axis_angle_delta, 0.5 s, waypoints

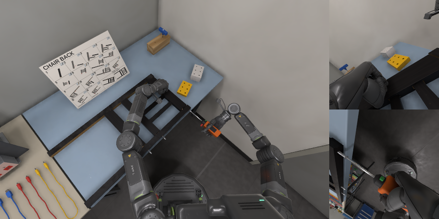R 468 -93 12, -62 78 0, 5 5 -100, 0, tips 16 39 121, 21 57 122, 6 44 121, -12 48 119, -27 62 108. L 746 140 33, 21 -32 -92, -67 64 -37, 0, tips 21 -44 80, 17 -48 124, 6 -44 75, -10 -41 66, -22 -39 60. Base. Camera 182 221 930, 42 -7 -90, -2 -100 7

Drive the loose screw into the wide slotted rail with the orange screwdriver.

right position: 0.6 0.5 0.1; rotation: -0.63 -0.77 0.07 0.2; thumb: 0.0 2.7 -1.3; index: -0.1 -1.2 -0.4; middle: -0.1 -0.7 -0.4; ring: 0.0 -0.1 0.0; little: 0.1 -0.2 0.0
left position: -0.7 -0.3 -2.9; rotation: 0.57 0.76 -0.32 2.6; thumb: 0.0 0.0 0.1; index: 0.1 0.3 -0.1; middle: 0.0 0.0 0.0; ring: 0.0 0.0 0.0; little: -0.1 0.0 0.0
base: 0.0 0.0 0.0
